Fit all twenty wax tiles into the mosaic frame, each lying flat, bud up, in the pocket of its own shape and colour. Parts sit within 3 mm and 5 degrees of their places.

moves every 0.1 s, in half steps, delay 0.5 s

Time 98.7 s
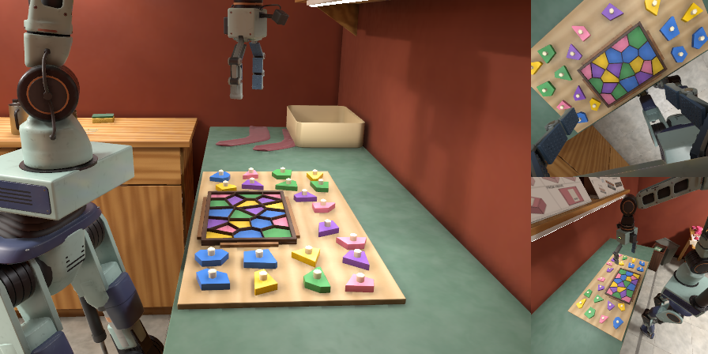C519 R490540509500600500471500404138e411446480

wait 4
Re503500490
hold
hold
hold
B500500502
B500503511
B500508526
B499512542
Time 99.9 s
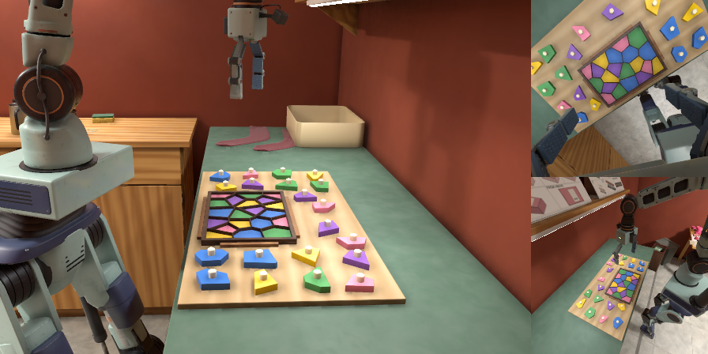C519 R490540509500600500471500404138e411446479

B499515555
B499518563
B499518565
B498517562
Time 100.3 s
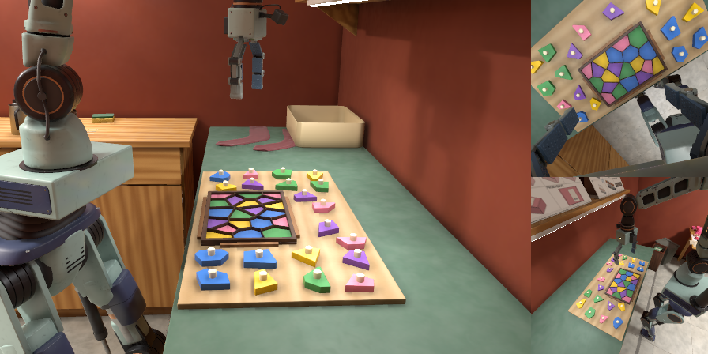C519 R489540512500600500473500404138e411446481

B499514553
B499511540
B500507524
hold
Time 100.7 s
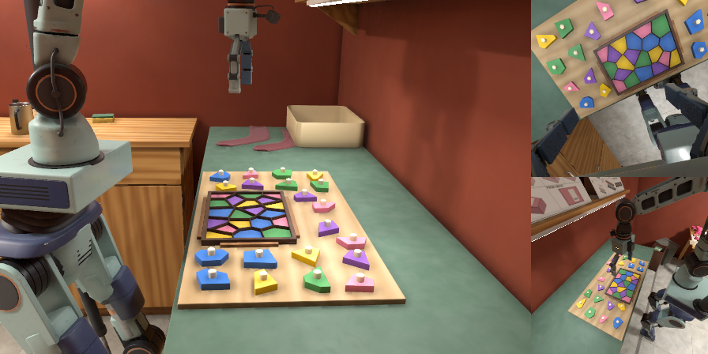C519 R483540536500600500490500400138e411446493

hold
hold
hold
hold
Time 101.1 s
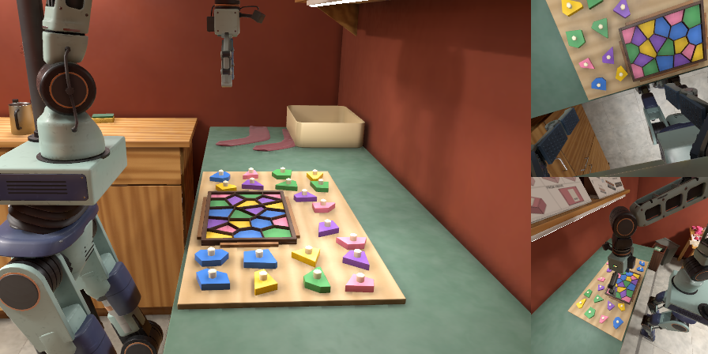C519 R474540556500600499505499400138e410446501

R504516507500502500460
R510534517500504500460
R519560530500508500460
R525580540500510500460
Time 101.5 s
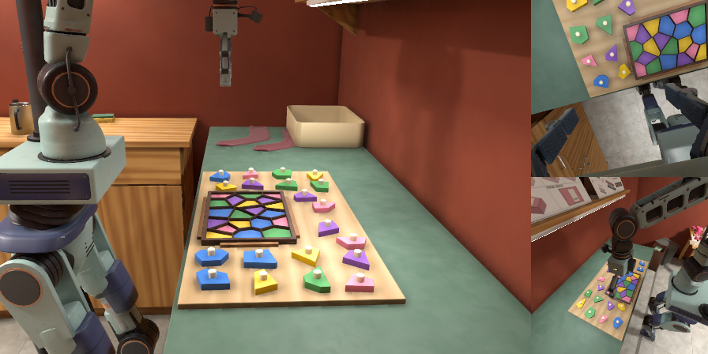C519 R474540556500600500505500400138e410446501

R528592545500510500460
R529594545500512500460
R529594547502512499460
R529594545502512499464
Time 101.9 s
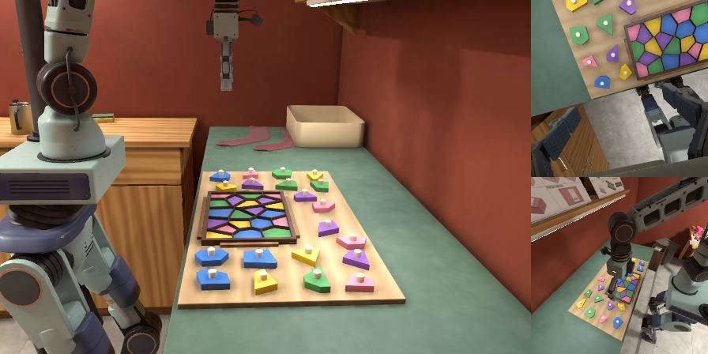C519 R476547559500600500502500400113e415447504

R529594545502512499500
R529592545501512498500
R525582540501510498500
R520568532502508499500
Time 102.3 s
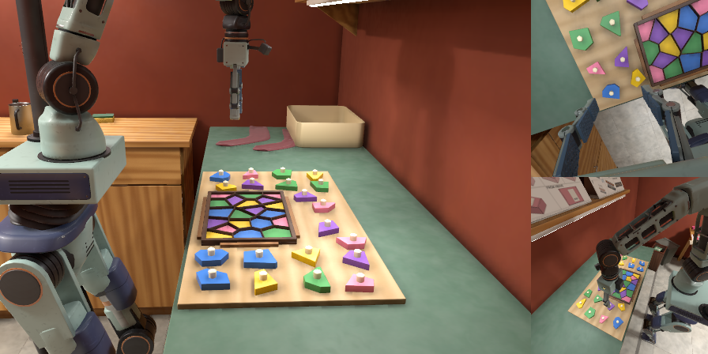C519 R482567569499600499494499400055e429454515

R515548523502506499500
R509530513502504499500
R504514507
hold
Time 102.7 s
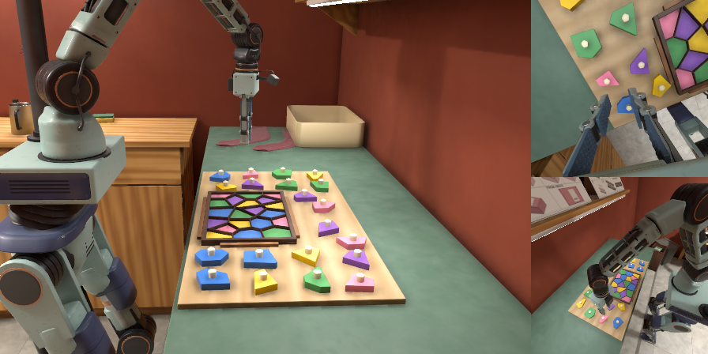C519 R488585578499600499486499401034e441465527

hold
hold
R499530498498502499500
R497558497
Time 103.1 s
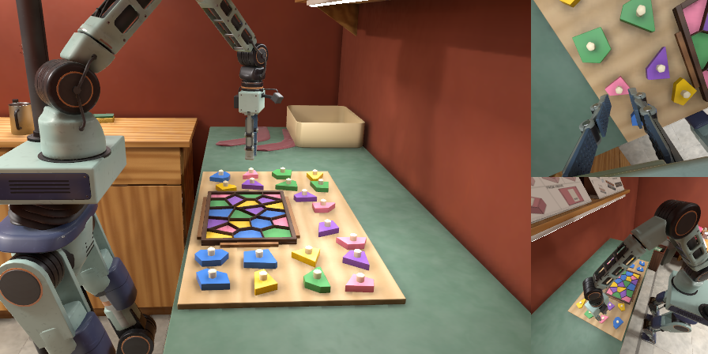C519 R491595582500600500482500402034e445470531

R498552499
R500528500501500498475
R500512500
R500504500500500500500
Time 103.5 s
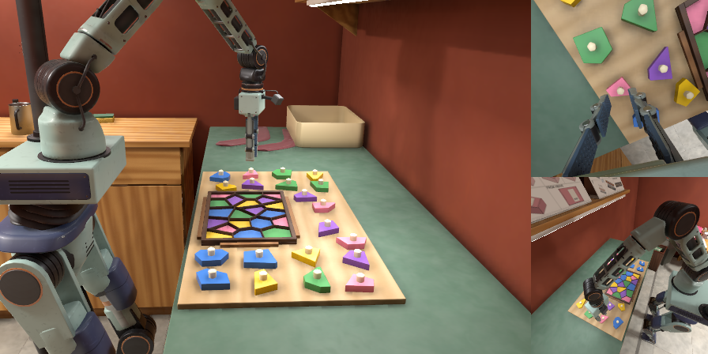C519 R491597582500600500481500402034e445471532

R500502500
hold
hold
R500484500500500500495
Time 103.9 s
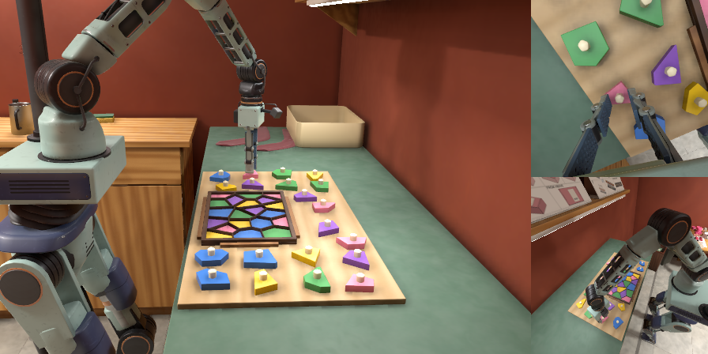C519 R490605582501600499481499402015e447475535

R502464494500494500500
R509442475500470500500
R517432453500444500500
R527446429499430502500
R534466412498424501500
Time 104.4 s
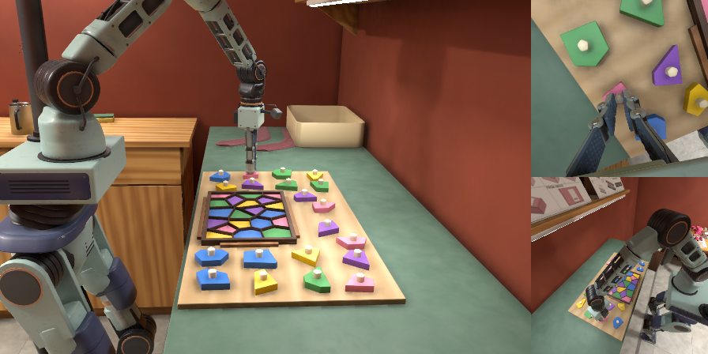C519 R490605582500600499481499402014e447474534

R538486404499424502500
R536496404500424500500
R536504402500422500500
R536510404498424499500
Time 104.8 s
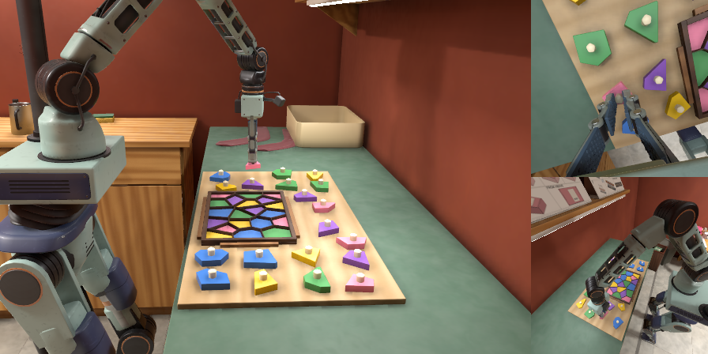C519 R494591572501600499517499401014e446467523

R530522419498434499500
R523532438498444499500
R513532466498462499500
R504526486498478499500
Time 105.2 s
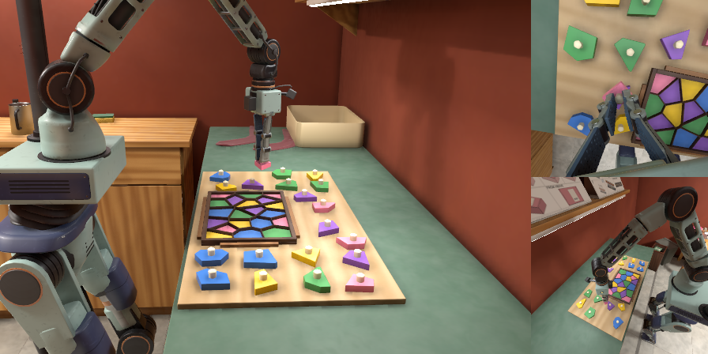C519 R501589554501600500563499422014e449464507

R501514498
R500504500500498500500
hold
hold
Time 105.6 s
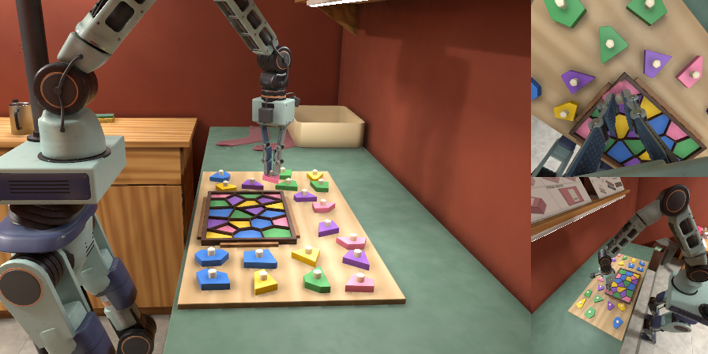C519 R506595537500600499591499459014e455466499

R500512500
R499524498
R499526498
R500520500
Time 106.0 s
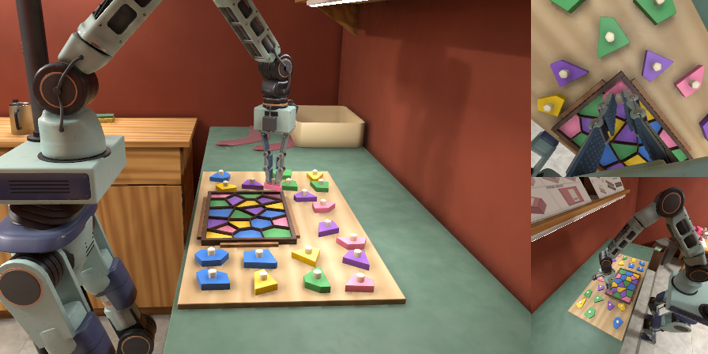C519 R507597537501600499594499465014e456467499

R500516500
R500510500502500501510
R500504500502500501509
hold
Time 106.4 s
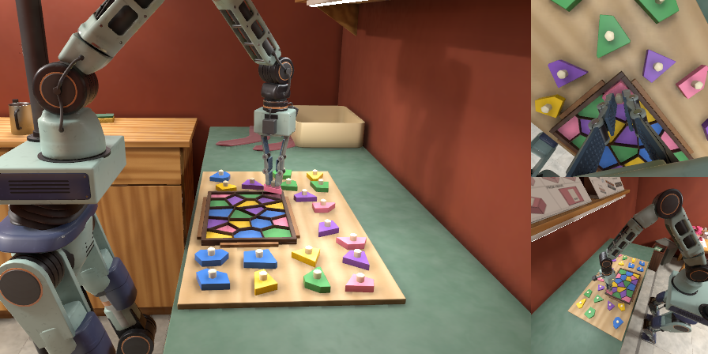C519 R507601536500600499594499465014e457469499

hold
hold
hold
R500482500
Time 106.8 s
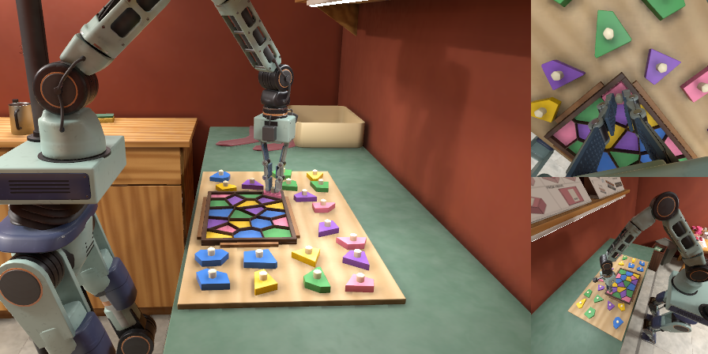C519 R506604536500600500594500465020e459470499

R503466505
R521458528
R543460557500502500511
R554474576
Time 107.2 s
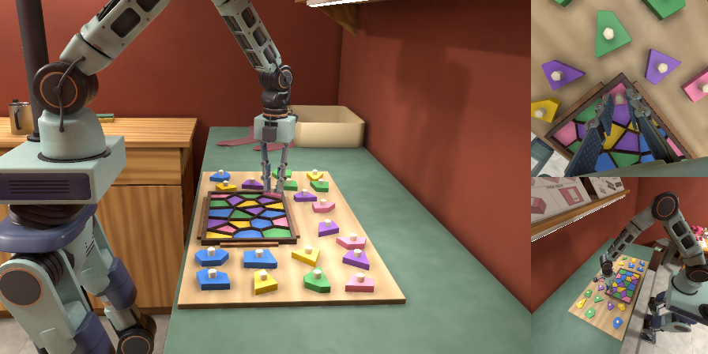C519 R506603536500600500594500465023e459470500

R561488582500502500500
R563498583500504500500
R564500585
R562504585501502498500
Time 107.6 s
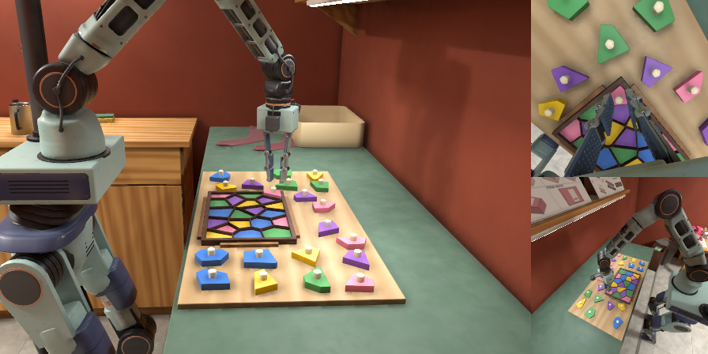C519 R511595542500600500593500464023e458469501

R561506580501502498500
R556510571501504498500
R547516558
R531518539
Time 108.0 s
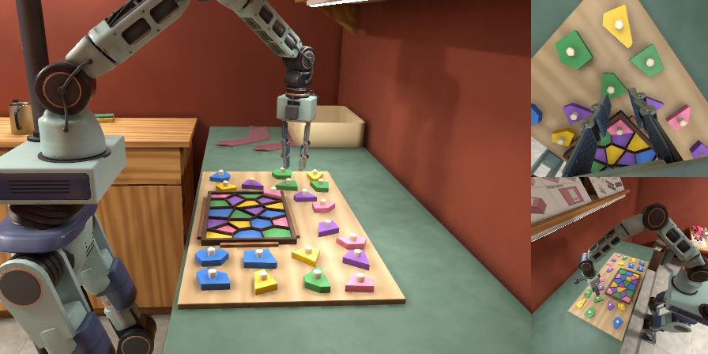C519 R525594561499600499593500463034e466482512

R517518521
R508510508
hold
hold
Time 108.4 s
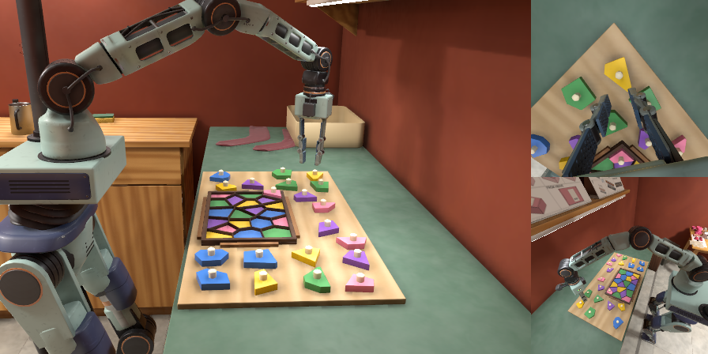C519 R537597578499600499592500461034e472499525

hold
R501516502
R501530504
R501532504
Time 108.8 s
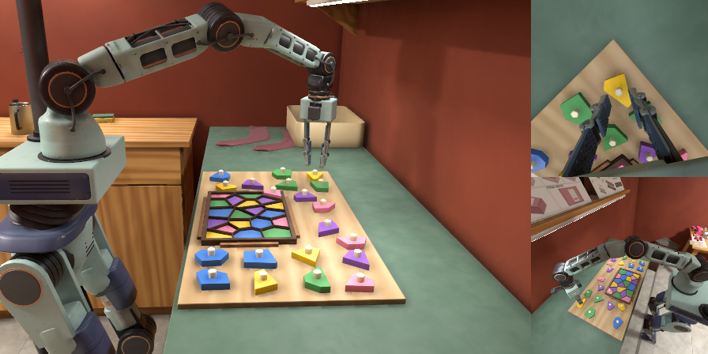C519 R539599579500600499592500461034e473504527

R501522502500500500475
R500512500
R501506498
hold
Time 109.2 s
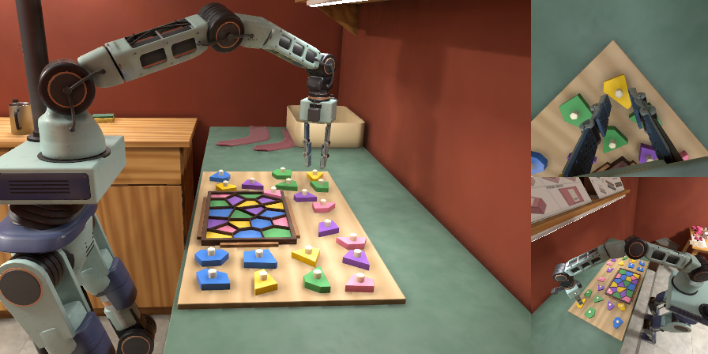C519 R539603580500600499592500461034e473506528

hold
hold
hold
hold
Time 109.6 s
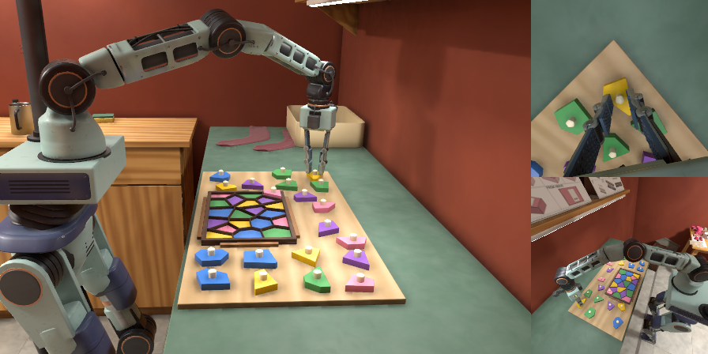C519 R539605580500600499592500461014e474508528

R500484500
R497466497500502500500
R484444483500510500500
R469434467500520500500
R456442447500524500500
R445466434499526502500e469412444
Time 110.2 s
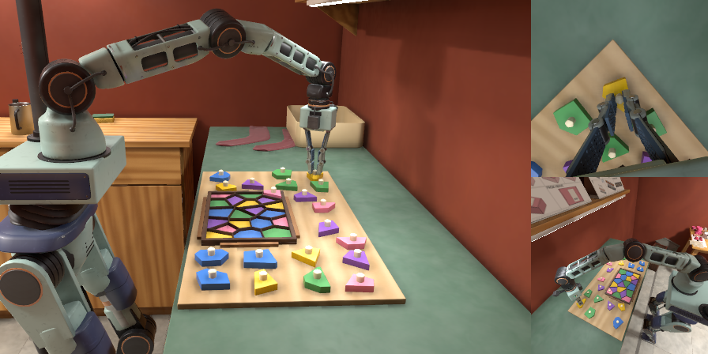C519 R539604580500600499592499461014e473507528

R439484426499526502500
R437494425499526502500
R435498425499526502500
R438500423499526502500
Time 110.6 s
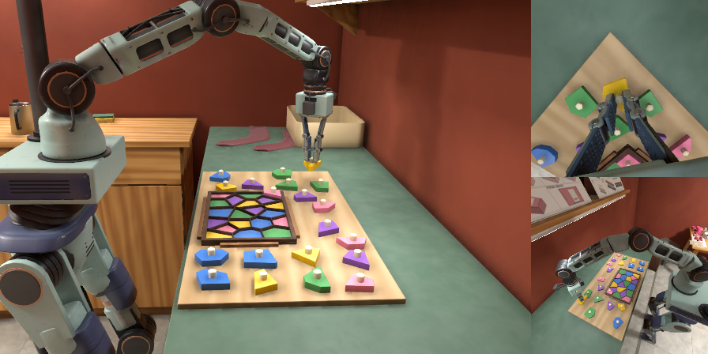C519 R533592573501600500586499450014e469491521

R438500423499526504500
R438500423497526503500
R438500423498526501500
R438500423499528502500
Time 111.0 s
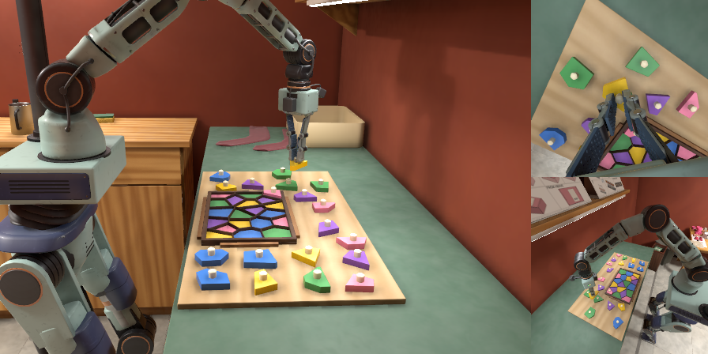C519 R518590555501600500573499431014e460474510

R439504426499526502500
R441512426498526501500
R448524437499524502500
R461532452500520500500
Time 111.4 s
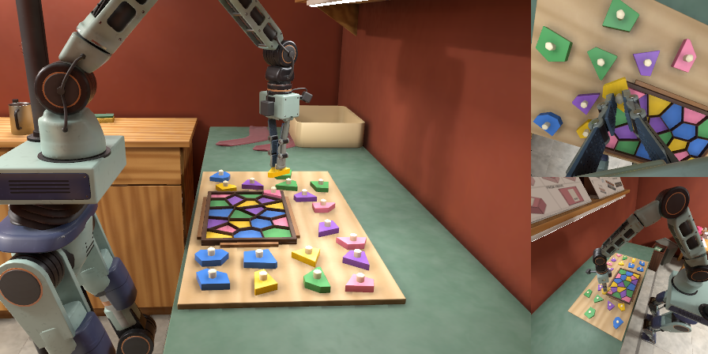C519 R506590540501600499560499420014e450463503

R479532472500512500500
R490524489498506501500
R499514498
R500506500500500500500
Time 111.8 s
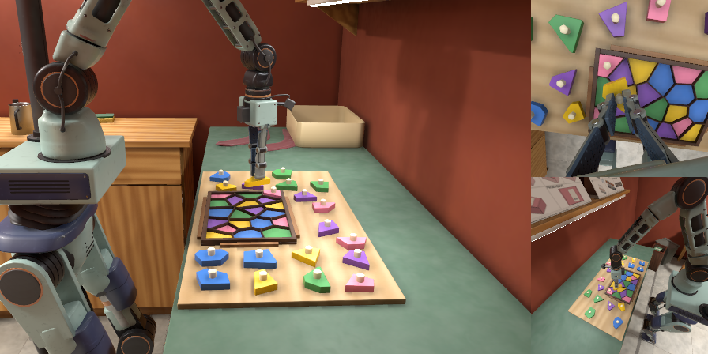C519 R493592525500600500543500410014e441457498

R500500500
hold
hold
hold
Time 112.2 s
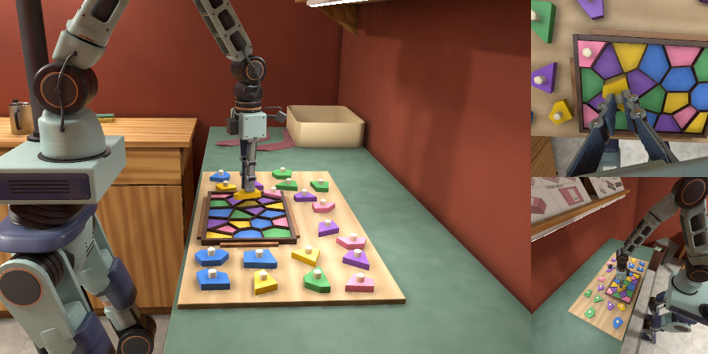C519 R490598521500600499537499407014e443458498

R500510500500502500500
R500522500
R501526502
R499520502
R500514500
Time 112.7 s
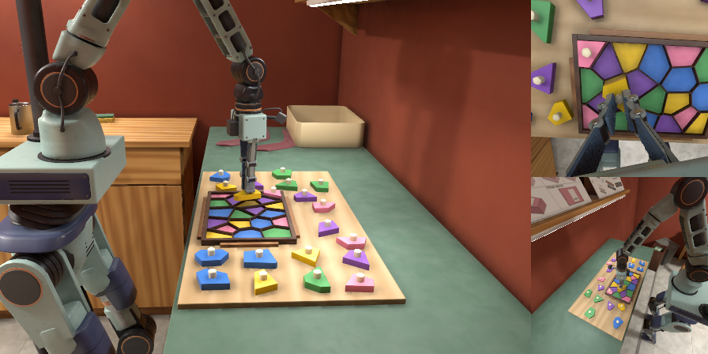C519 R490598521500600499537499407014e443458498

R500508500500500500510
R500504500500500500509
hold
hold
